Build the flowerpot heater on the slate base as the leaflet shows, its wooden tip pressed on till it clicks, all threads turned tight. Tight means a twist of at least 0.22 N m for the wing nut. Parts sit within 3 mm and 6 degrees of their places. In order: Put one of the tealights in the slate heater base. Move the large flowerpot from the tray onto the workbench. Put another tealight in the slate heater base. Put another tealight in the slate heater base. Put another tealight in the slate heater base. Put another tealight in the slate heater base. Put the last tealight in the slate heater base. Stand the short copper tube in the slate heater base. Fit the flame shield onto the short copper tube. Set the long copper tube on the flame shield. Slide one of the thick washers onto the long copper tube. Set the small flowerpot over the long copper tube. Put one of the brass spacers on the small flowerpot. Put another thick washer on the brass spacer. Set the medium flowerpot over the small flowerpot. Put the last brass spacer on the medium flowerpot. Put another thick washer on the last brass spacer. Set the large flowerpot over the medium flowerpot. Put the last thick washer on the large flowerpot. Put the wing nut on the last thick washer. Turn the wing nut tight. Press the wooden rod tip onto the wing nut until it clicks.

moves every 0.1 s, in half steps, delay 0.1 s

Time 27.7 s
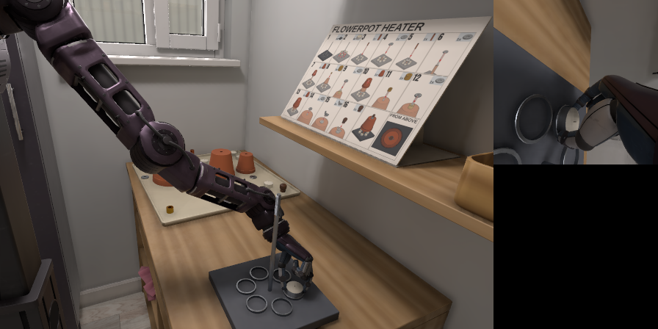C522 R533626384493588452599500486021t513516605i513561605m505538553r491536547l482535542e458550391

hold
hold
R496498500
hold
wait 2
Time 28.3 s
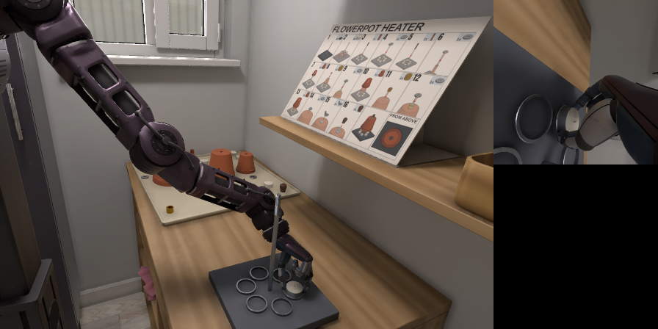C522 R533626384493588452599500486021t513516605i513561605m505538553r491536547l482535542e458550391

R497496502t500506499i500494499
Rt499500500i500499500
R496496500t500498500i500502500
R496494500t500496500i500504500
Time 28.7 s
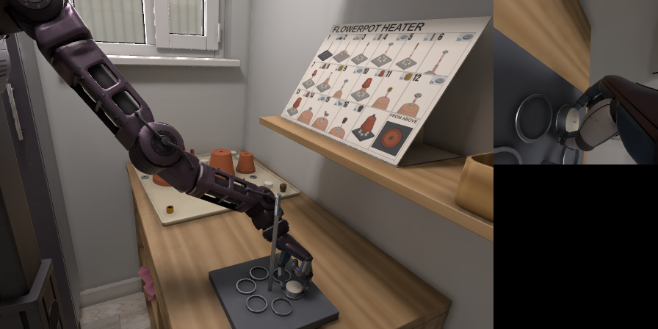C522 R533626384493588452599500486023t513514605i513562605m505538553r491536547l482535542e458550390

R498486501t500495500i500506500m500499502r500500501l500500501
R498476501t500497500m500499506r500498505l501498503
R498470501m500499506r500499504l500499503
R496472500m500500505r500498504l501498505
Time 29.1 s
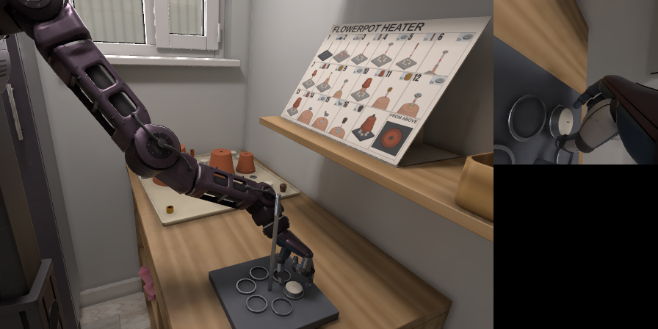C522 R533623384493588452599500486029t513510605i513568605m505536557r491535550l482534544e457551388

R496482500m500500504r500499504l500499503
Rr500499504l500500502
Rm500500502r500500502l500500501
Rr500500501l500500501
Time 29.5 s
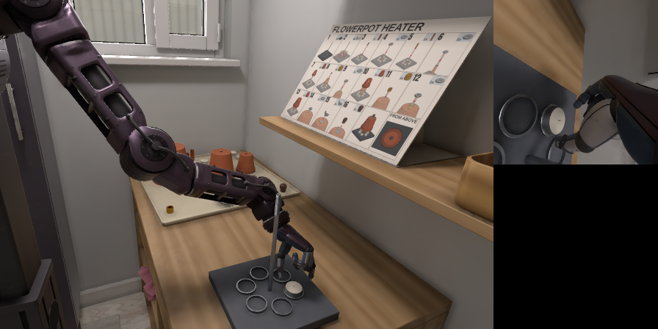C522 R533620383493588452599500486030t513510605i513568605m505536561r491533554l482533548e456551385

Rr500500501l501499502
R493494511501496502500t500495500i500506500l501500501
R485490527504490502500
R475486549505482502500i500504500
R464480571506476503500
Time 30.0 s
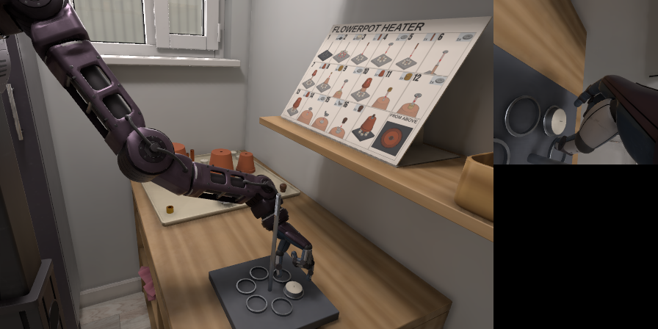C522 R532619386494588453599501489035t513507605i513572605m505536562r492533555l482533550e454552384

R455476587509470504500
R453474596510466506500
R451474597510466506500e484506488
R453476596511466507500
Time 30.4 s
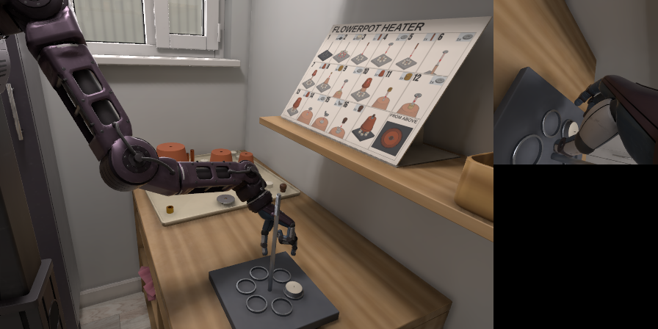C522 R524615403501591458599504510037t513505605i513573605m505536562r492533555l482533550e448555380

R453474596511466507500
R450474595513466506500
R447472592512466505500
R444472592512466505500
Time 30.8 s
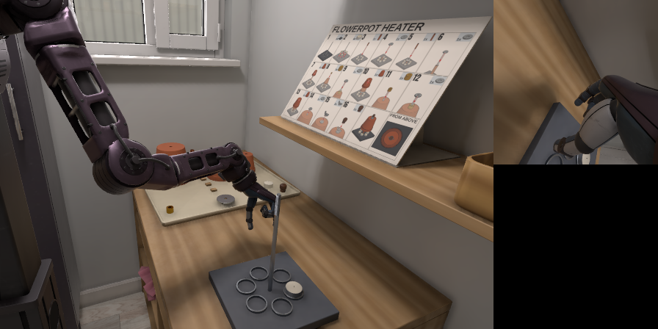C522 R515610423506594466594506534037t513505605i513573605m505536562r492533555l482533550e445556380

R443472590510466506500
R440472589510468506500
R438472586510470506500
R436470585512472505500
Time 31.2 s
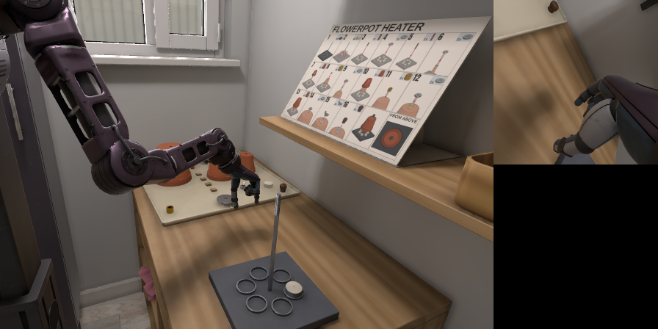C522 R503604442510596475583506556037t513505605i513573605m505536562r492533555l482533550e445557382

R434470581512472505500
R433470580512470505500
R433472580510470506500
R433470580510472506500
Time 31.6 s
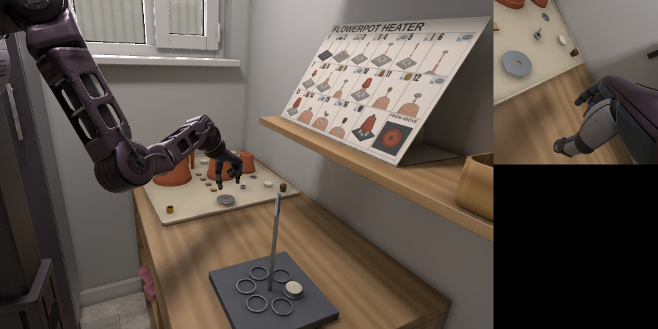C522 R490598459511598485569503573037t513505605i513573605m505536562r492533555l482533550e444559386

R433470580510472506500
R434470579512470505500
R433472580512470505500
R433472580512472505500
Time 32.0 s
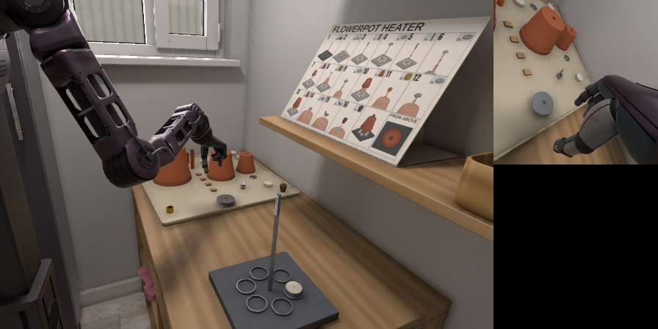C522 R476592477510599495552499586037t513505605i513573605m505536562r492533555l482533550e445559394

R433474580510472506500
R431476576510470506500
R426482576512468505500
R423486576513468502500
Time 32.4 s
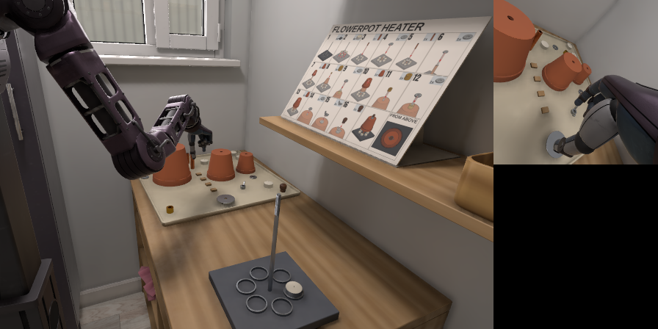C522 R462587494506600504533494594037t513505605i513573605m505536562r492533555l482533550e445559405

R424492573513468502500
R426494568511468503500
R438496556511474503500
R453498543508482502500
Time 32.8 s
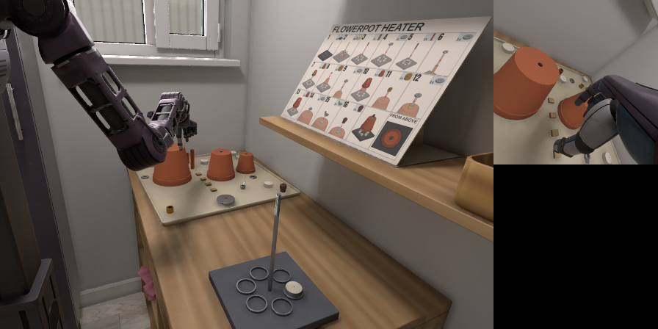C522 R446585509503599513510487599037t513505605i513573605m505536562r492533555l482533550e443558415

R471498526505488502500
R487498510
hold
hold
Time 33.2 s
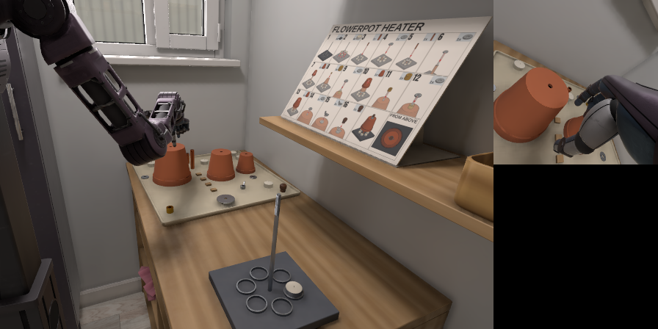C522 R440584516500599517501483599037t513505605i513573605m505536562r492533555l482533550e442558420

hold
hold
R498500497
hold
hold
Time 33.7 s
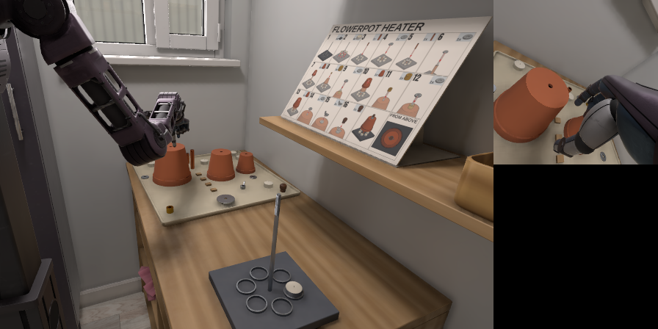C522 R440585516500598517501483598037t513505605i513573605m505536562r492533555l482533550e442558420

hold
R487506514
R476516530
R462526547
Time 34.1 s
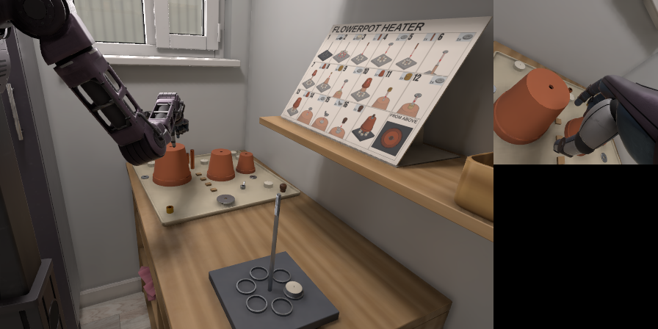C522 R438585518500598517501483598037t513505605i513573605m505536562r492533555l482533550e441558420

R455532558
R456532557
R465530543
R481528523
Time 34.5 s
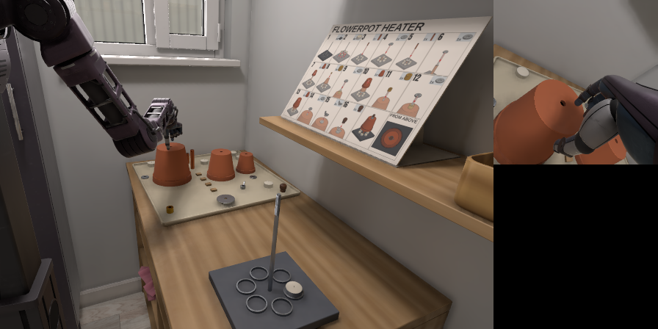C522 R430592529500599517501483599037t513505605i513573605m505536562r492533555l482533550e434557431

R492526507
R497518499
hold
hold
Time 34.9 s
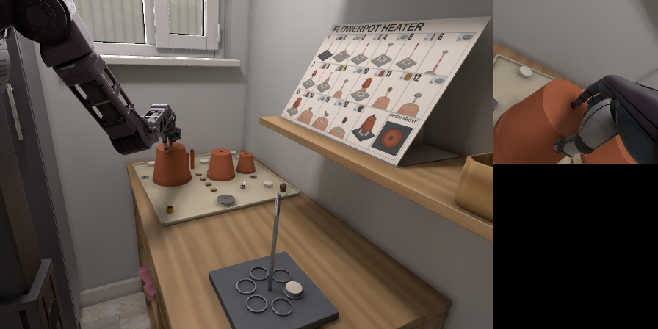C522 R428597531500599517501483599037t513505605i513573605m505536562r492533555l482533550e431557434

hold
R498500497
R498502492
R498504492
R499506494
R499506498
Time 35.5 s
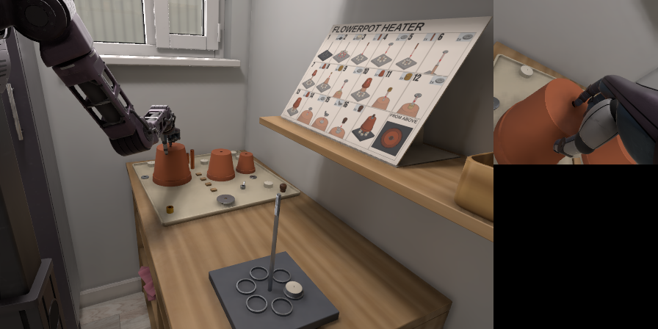C522 R428598530500598517501483598037t513505605i513573605m505536562r492533555l482533550e430557433

R499506498
R497506499
R497510499
R500512500
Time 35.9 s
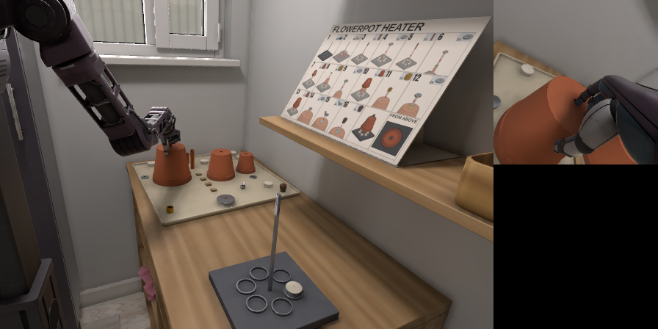C522 R428599530500598517501483598038t513505605i513574605m505536562r492533555l482533550e430557433

R500512500
R500510500
R500510500
R500508500i500499500
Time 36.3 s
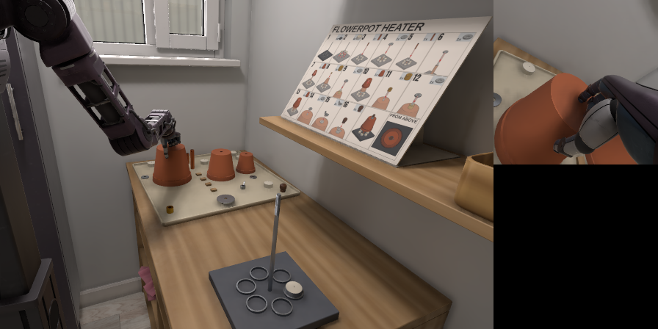C522 R428602530500598517501483598038t513505605i513574605m505536562r492533555l482533550e430557433

R497502499
Ri500499500
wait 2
R497502499t499504500
Ri500499500
Ri501500500
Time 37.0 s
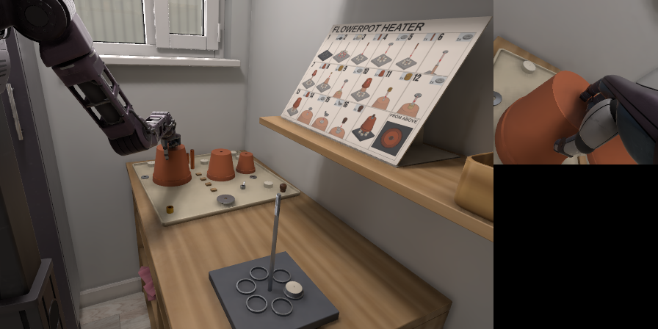C522 R428603530500598518501482598036t513507605i512573605m505536562r492533555l482533550e430557433

Rt500503500i501500500
Rt500503500
Rt500503500
Rt500503500
Rt500503500
Rt501500500i500498500
Rt501507499i501489500m500500499r500501499
Rt501516498i501481499m500500497r500500497l500500498
Rt501521496i502478498
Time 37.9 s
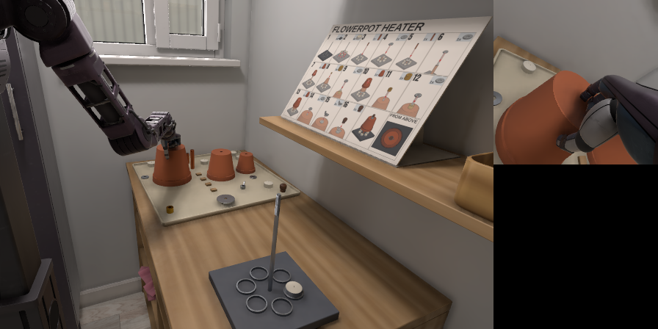C522 R428603530500598518501482598030t513512605i512573605m505536562r492534555l482533550e430557433

R497500499t502521496m500500497l500500498
Rt502523495i502479497m500500497r500500498l501500498
Rr500500498
R497492499m500500497r500500498l500500498
R497476499
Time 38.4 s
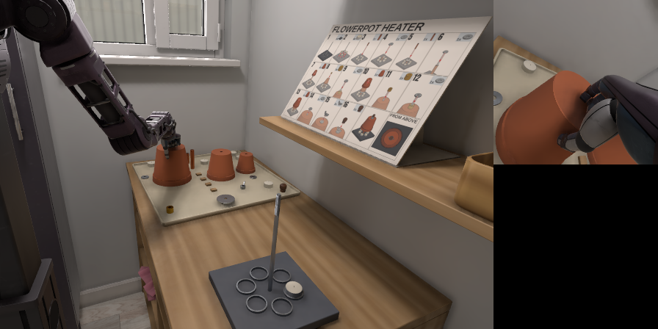C522 R428603530500599517501483599028t512513604i512569605m505537557r492533552l483533546e429557434

R502464495m500500498r500500498l500500498
R507454489504502500500
R522458469504508500500m500501498r500501498l500501498
R544468448502514499500
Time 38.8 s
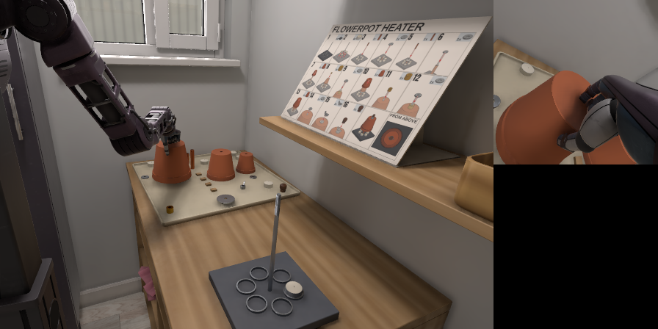C522 R429598530500599517501483599028t512512605i513568605m505537555r492533549l482533544e431557432

R559480430500518500500
R569484419501522502500
R572484416503524501500t503524495r500501499l500501500
R572482413502524499500
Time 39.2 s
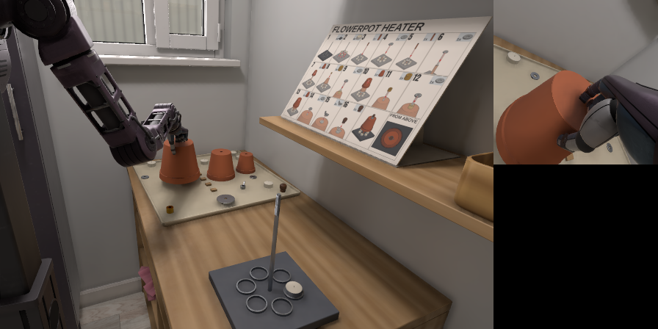C522 R440594517502599517514483598028t512512605i513568605m505538553r492534548l482534543e436560420

R571484414502524499500
R570484412502524499500
R568486413500526500500
R567486411500528500500i501482497r499501499
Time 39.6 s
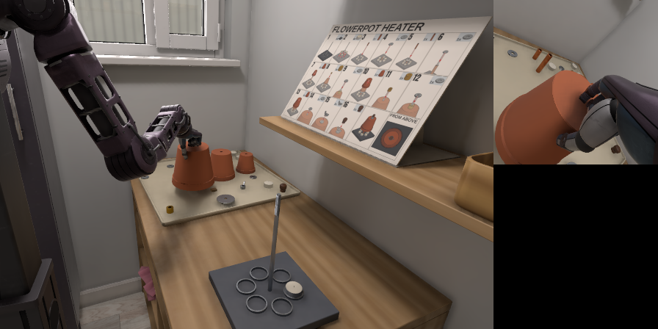C522 R456591499505598517530483594028t513512605i513568605m505538553r492535547l482535543e440562403

R566486410502528499500
R565486408502528499500
R563490409500528500500
R562494407499530498500
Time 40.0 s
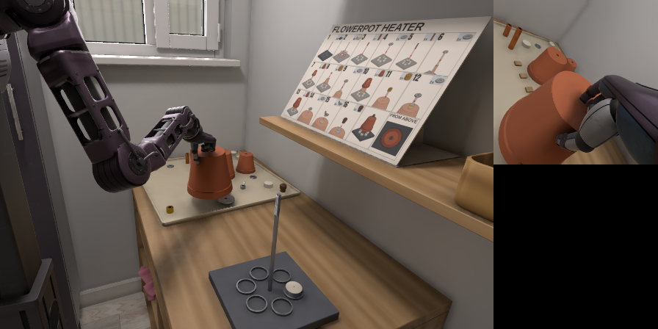C522 R470589480508598516549483586028t513512605i512567605m505538553r491536547l482535543e440561389

R561498408501528497500e497484435
R559504409502526499500e519466425
R557510410502524499500e525460426
R555512411500524500500e507470439
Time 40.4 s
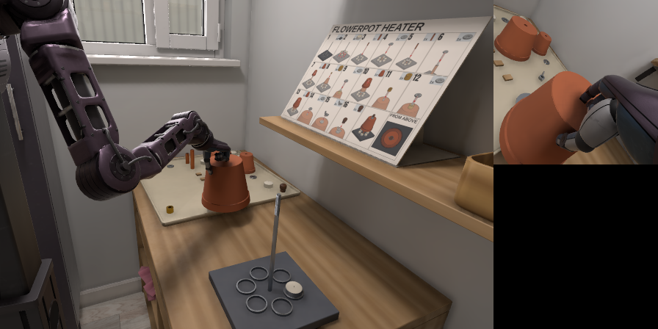C522 R484589461510599514565483574028t513512605i512567605m505538553r491536547l481535543e441557375

R546512423500520500500e491484457
R533508445501516497500e490490471
R518504467501510497500t500524494
R506498487
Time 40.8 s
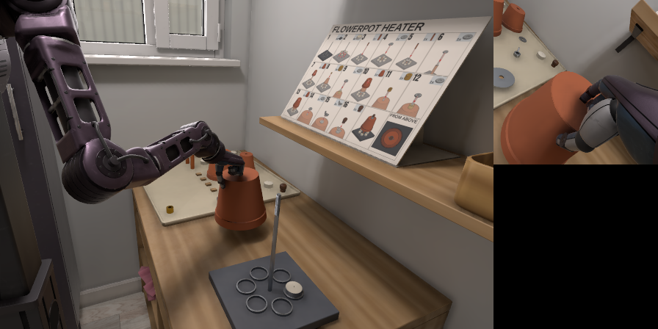C522 R494592445512599512575483564028t513512605i512567605m505538553r491536547l481535543e441552364

hold
hold
R496496500
R496496500501500497500
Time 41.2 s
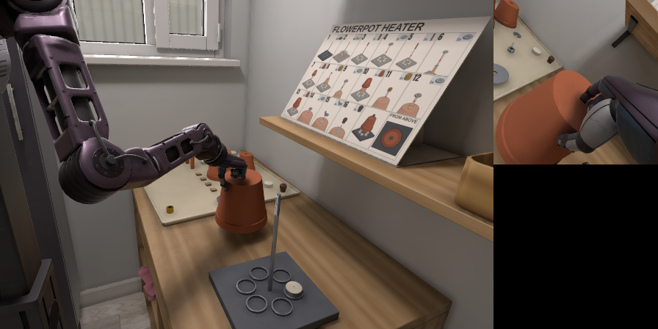C522 R496593443512599512576483563028t512512604i512567605m505538553r491536547l481535543e441552363

hold
R497506502499500498500
R497522502496500500500
R497534502493500499500
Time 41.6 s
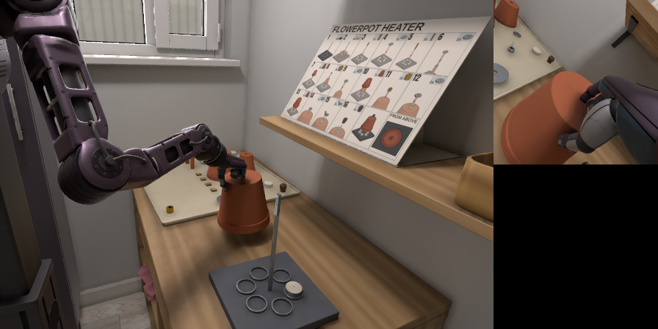C522 R495594443513599511576483563027t511512604i512567605m505538553r491536547l481535543e440552364

R497538499493502499500
R497530499496502500500t503523495i502482497
R496518500497500499500
R497510502
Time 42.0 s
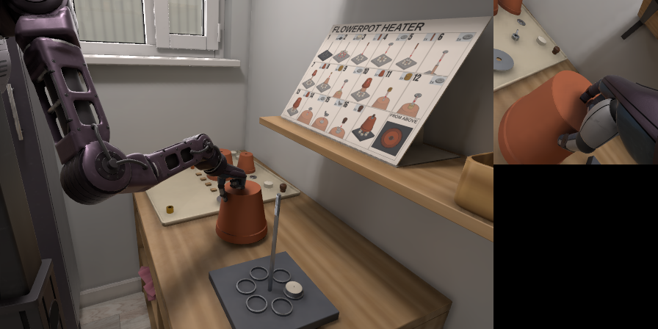C522 R495602443512599506577487563027t511512604i512567605m505538553r491536547l481535543e440554367

R497510502
R498506501
R497500499
hold
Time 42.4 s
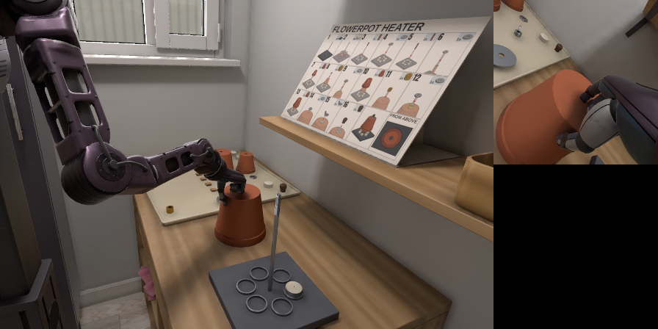C522 R495604443512599506576487563027t513512604i513567605m505538553r491536547l481535543e439555368

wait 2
R497500499500500500500t501512498i501491499
Rt500499500i500500501
Rt500498500i500502500
R495498498
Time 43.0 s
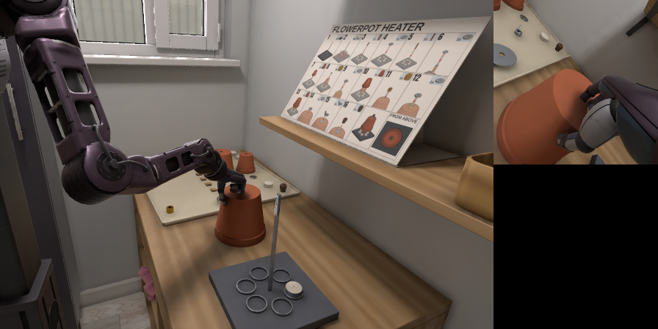C522 R495604443511599505576488563029t513512604i513568605m505538553r491536547l481535543e440555368

R495496498
R497492499
R498488501t500503500i500497500m500499509r501498508l501498507
R497486502m500499508r501498507l501498506
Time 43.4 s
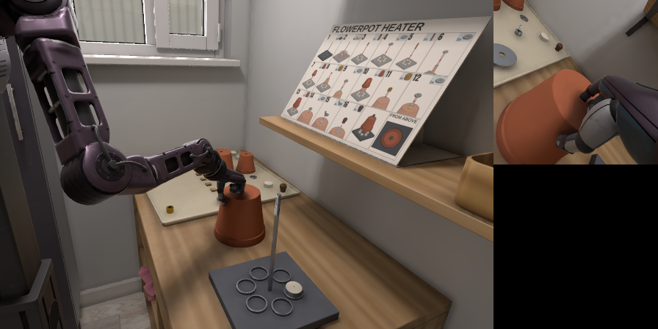C522 R495604443511599505576488563031t513510604i513570605m505538553r491536547l481535543e439555367

R497484502m500500505
R497486499
R497486499
R497484499l500500499
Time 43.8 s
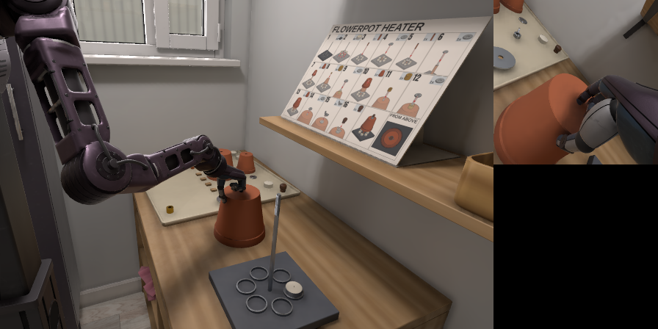C522 R495602443512599505576488563030t513511604i513571605m505537560r492534554l482533549e440554367

R497480502r500500499
R496478500i500496500
R498474501t500502500
R498472501t500498500i499500500m500500502r500500502l500500501
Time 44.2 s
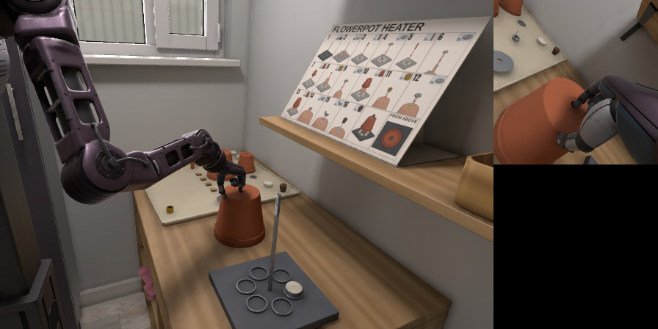C522 R495598443512599506576488563027t513513604i513568605m505537560r492534553l482533548e440553366

R498474501
R497478502i500501500
R497486502l500500501
hold
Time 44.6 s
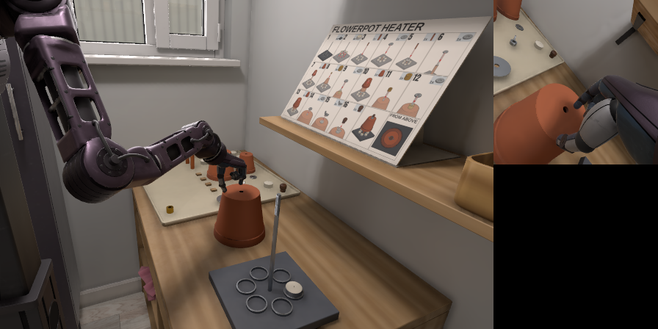C522 R495593443512599506576488563028t513511604i512567605m505537562r492534555l482533549e442552365

hold
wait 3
R498498504
hold
hold
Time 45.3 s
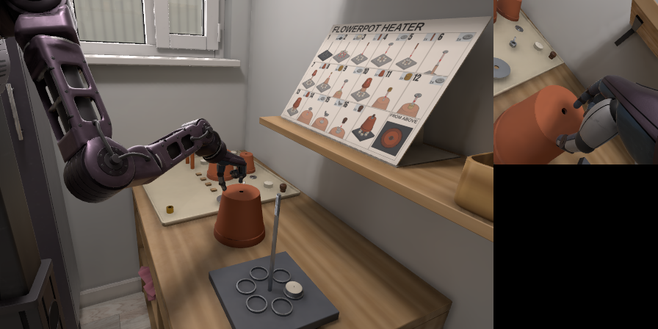C522 R495592443512599506576488563029t513511604i513568605m505537562r492534555l482533550e442552365

R498500501
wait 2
R490490510502502503500t500496500i500504500
R482482522504502507500
R472470536508504514500
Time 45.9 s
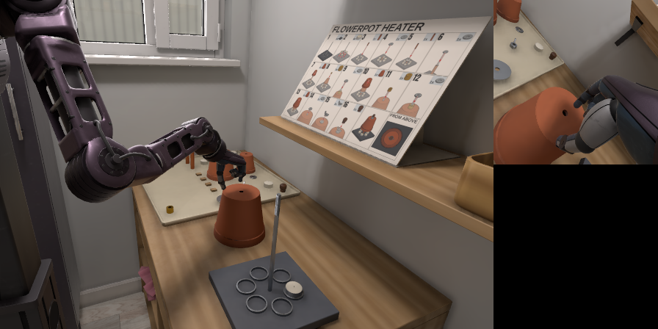C522 R494591444510599506577488563032t513509604i513570605m505537562r492534555l482533550e442552366

R465462548508506518500
R462456551509506520500
R463458549509504520500
R472468539507504517500
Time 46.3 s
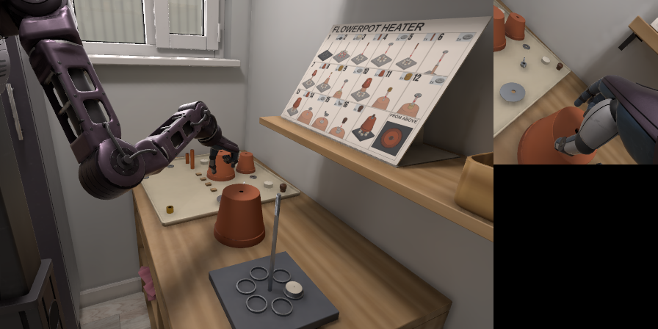C522 R487583454498599513581494559034t513507604i513571605m505537562r492534555l482533550e444554372

R479478528506502510500e520496519
R487488514e519490505
hold
R497498502500500500500
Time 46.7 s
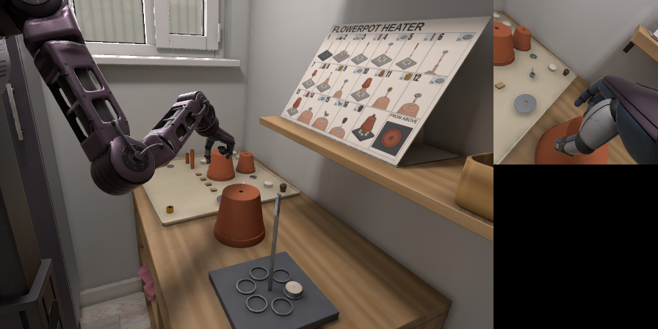C522 R483579459491598516582498558034t513507604i513572605m505537562r492534555l482533550e447554376

hold
R498500501
B503500498
B513500493
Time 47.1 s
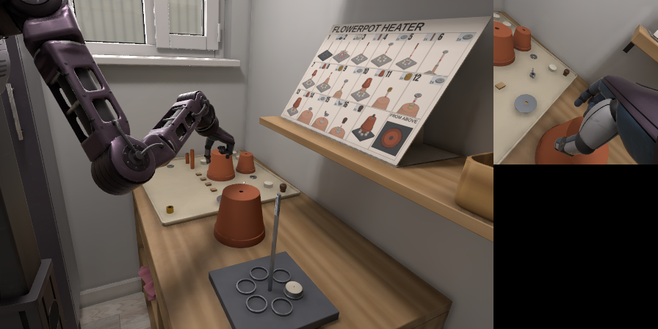C522 R483579459491598516582498558034t513507604i513572605m505537562r492534555l482533550e448554376

B526501487
B538501480
B549500474
B557500470
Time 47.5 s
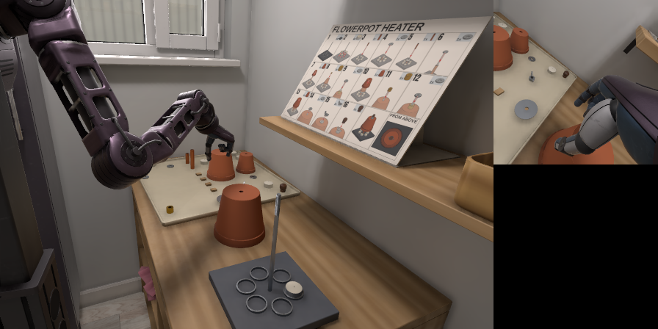C522 R483579465492598516584498554034t513507604i513572605m505537562r492534555l482533550e444554383

B560500468
B561500467
B558501469
B552501472
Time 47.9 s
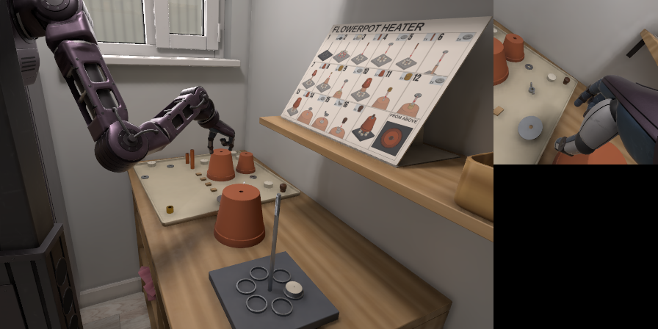C522 R484579480494598517589498545034t513507604i513572605m505537562r492534555l482533550e437554401

B544500477
R498498497 B533500483
B519500490
hold
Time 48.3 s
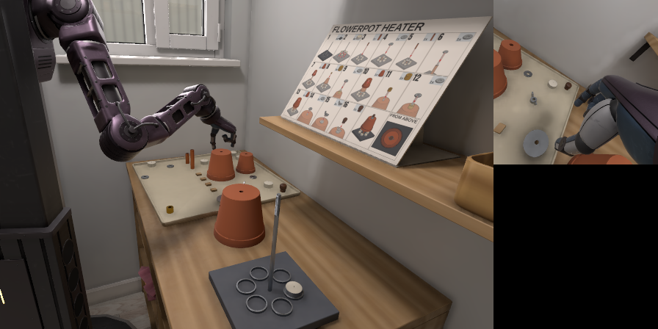C522 R485580490495598517592498540034t513507604i513572605m505537562r492534555l482533550e433554415

hold
hold
hold
hold
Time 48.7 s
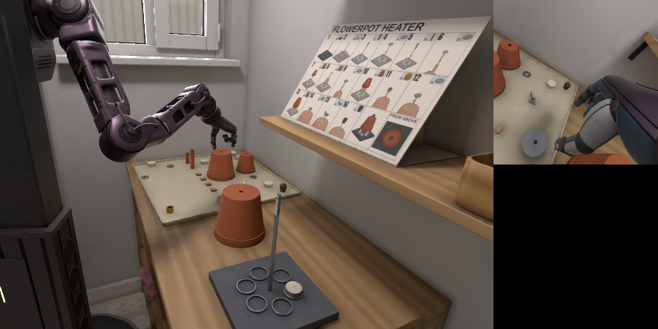C522 R485579489495598518592498539034t513507604i513572605m505537562r492534555l482533550e432554416

hold
hold
hold
R486498515501498502500e512494500
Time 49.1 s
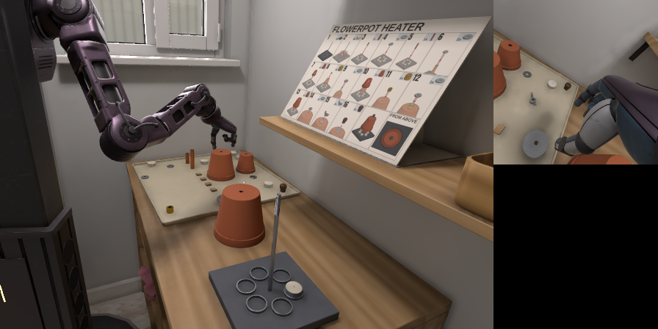C522 R485579490495598517592498539034t513507604i513572605m505537562r492534555l482533550e432554416

R473496534501494502500e526486501
R456494557502490503500e545476507
R445494573504488507500e560470517
R435496580505486509500e569466528
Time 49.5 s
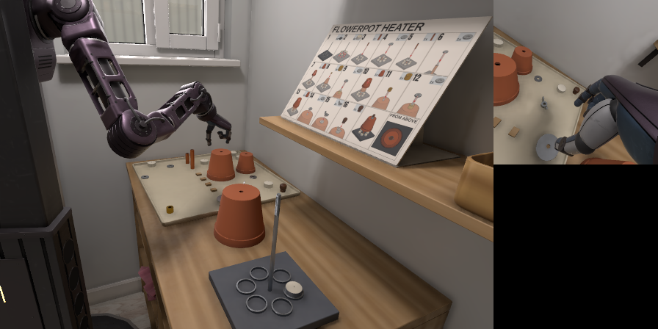C522 R479578498492598518590499544034t513507604i513572605m505537562r492534555l482533550e437551416

R431502581502486508500e563470538
R426512576504490507500e532494548
R423520571508494507500e497522552
R421530563511498507500
